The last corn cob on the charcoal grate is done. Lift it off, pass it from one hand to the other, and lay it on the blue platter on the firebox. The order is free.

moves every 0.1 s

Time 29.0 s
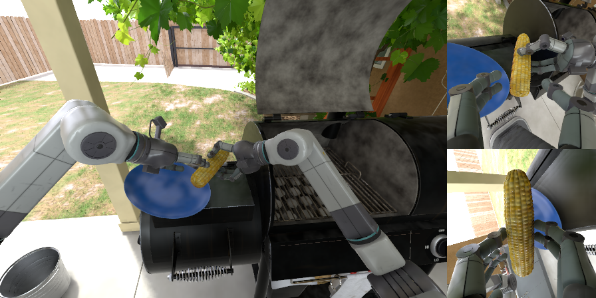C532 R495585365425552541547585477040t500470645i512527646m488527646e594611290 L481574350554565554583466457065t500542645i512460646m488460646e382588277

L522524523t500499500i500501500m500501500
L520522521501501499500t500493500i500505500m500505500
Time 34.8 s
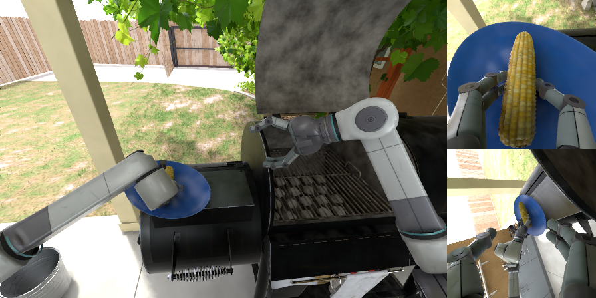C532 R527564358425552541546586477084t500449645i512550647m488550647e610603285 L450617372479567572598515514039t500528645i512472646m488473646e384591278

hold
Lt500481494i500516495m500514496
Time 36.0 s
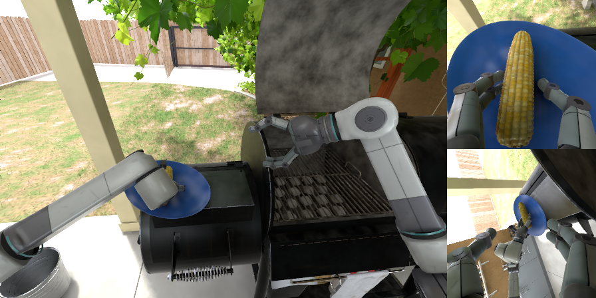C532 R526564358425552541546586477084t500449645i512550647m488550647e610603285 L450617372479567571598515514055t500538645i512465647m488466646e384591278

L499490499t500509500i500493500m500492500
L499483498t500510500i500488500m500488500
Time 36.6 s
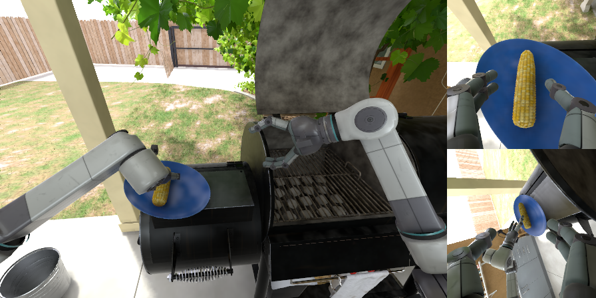C532 R526565358425552541546586477084t500449645i512550647m488550647e610603285 L446601370479567571598515514079t500549645i512452647m488452646e382586278

L473458484
L471460483
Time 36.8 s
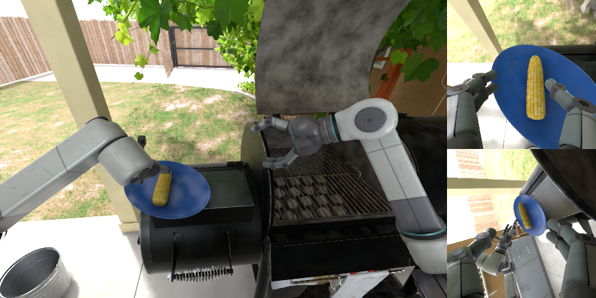C532 R527565358425552541546586477084t500449645i512550647m488550647e611603285 L440592366479567571598515514080t500549645i512452647m488452646e378582276

L475468484
L480474487
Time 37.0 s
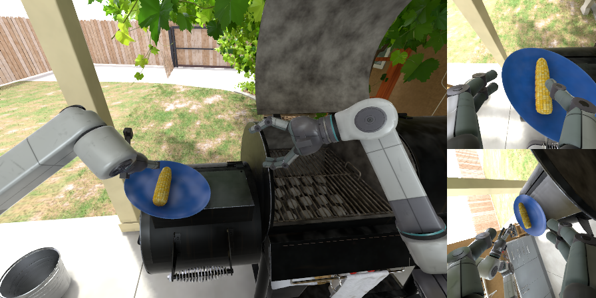C532 R527565358425552541546586477084t500449645i512550647m488550647e611603285 L435585363479567571598515514080t500549645i512452647m488452646e374579273

L490486493
hold
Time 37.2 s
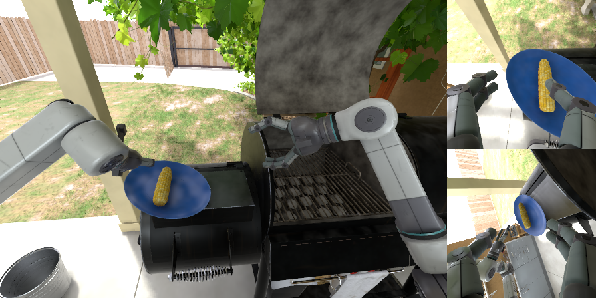C532 R527565358425552541546586477084t500449645i512550647m488550647e611603285 L433583362479567571598515514080t500549645i512452647m488452646e372577272

hold
hold
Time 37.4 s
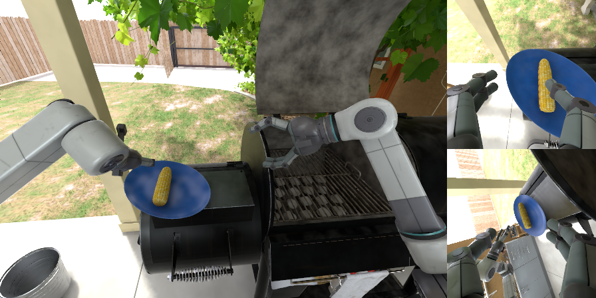C532 R526565358425552541546586477084t500449645i512550647m488550647e610603285 L433583362479567571598515514080t500549645i512452647m488452646e372577272

L500498499
hold
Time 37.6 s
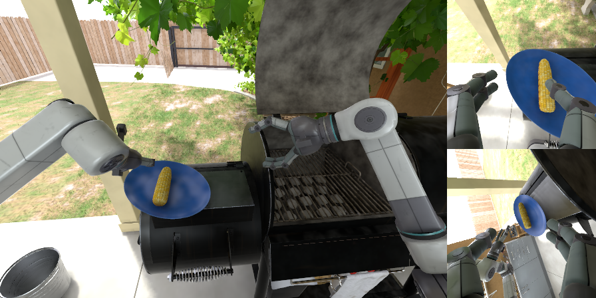C532 R526565358425552541546586477084t500449645i512550647m488550647e611603285 L433583363479567571598515514080t500549645i512452647m488452646e372577272

hold
hold
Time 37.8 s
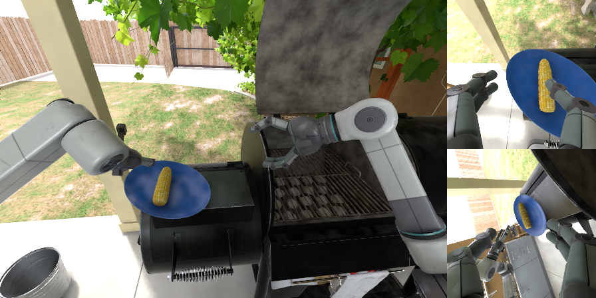C532 R526565358425552541546586477084t500449645i512550647m488550647e611603285 L433583363479567571598515514080t500549645i512452647m488452646e372577272

hold
hold
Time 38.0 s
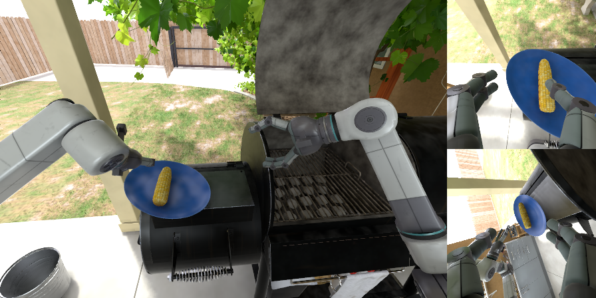C532 R526565358425552541546586477084t500449645i512550647m488550647e611603285 L433583363479567571598515514080t500549645i512452647m488452646e372577272

hold
hold
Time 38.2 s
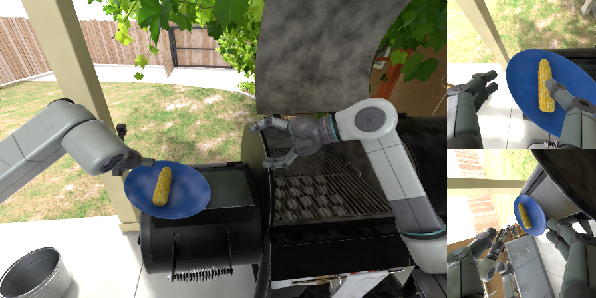C532 R526565358425552541546586477084t500449645i512550647m488550647e611603285 L433583363479567571598515514080t500549645i512452647m488452646e372577272

hold
hold
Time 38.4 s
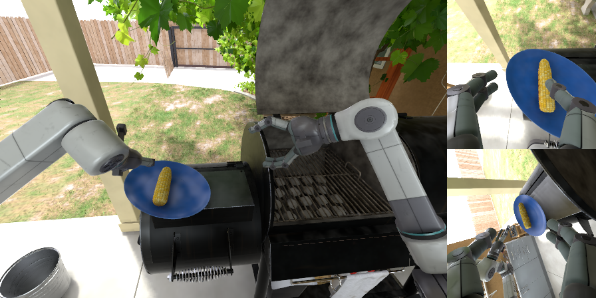C532 R526565358425552541546586477084t500449645i512550647m488550647e611603285 L433583363479567571598515514080t500549645i512452647m488452646e372577272

hold
hold
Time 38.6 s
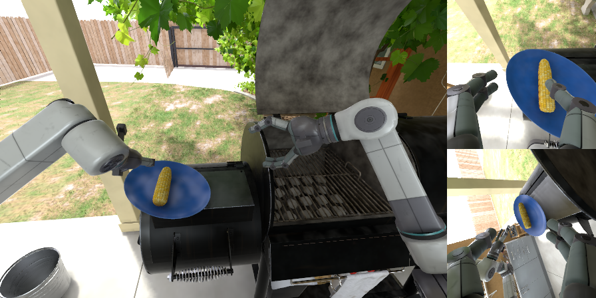C532 R526565358425552541546586477084t500449645i512550647m488550647e611603285 L433583363479567571598515514080t500549645i512452647m488452646e372577272

done
